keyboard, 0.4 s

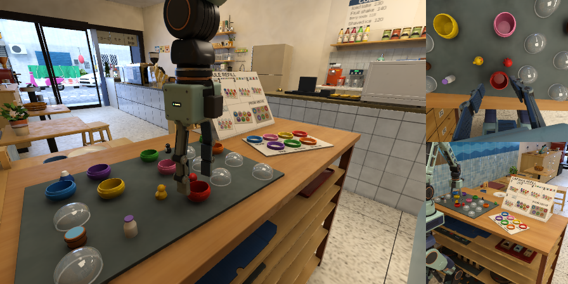R -34 204 351, -1 100 0, 51 0 86, 69. Base. Camera 272, 0 35 94, 100 -1 0

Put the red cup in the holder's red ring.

> d2 f22 w4
